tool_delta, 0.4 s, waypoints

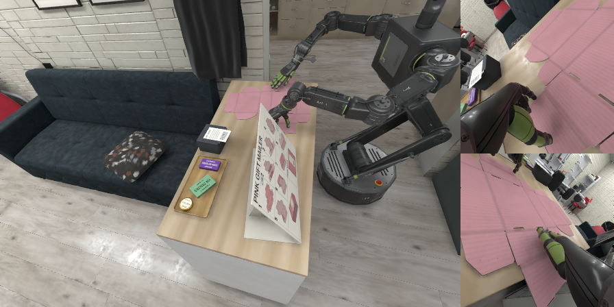R 257 778 1190, -6 100 -3, -87 -7 -48, 30, tips 55 104 75, 27 144 97, 4 154 101, -18 145 98, -40 121 88. L 143 739 790, 16 99 -6, 93 -17 -32, 54, tips 15 0 125, 14 -94 125, 6 -44 74, -10 -40 66, -21 -39 59. Base. Camera 761, -10 75 65, 99 13 0

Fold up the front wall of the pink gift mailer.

R499498505503500501496t500500500i499500499m499492508r500500500l500502497 L505536510498500500463t501472499i502531498m500500497r500500497l500500498 B500501500
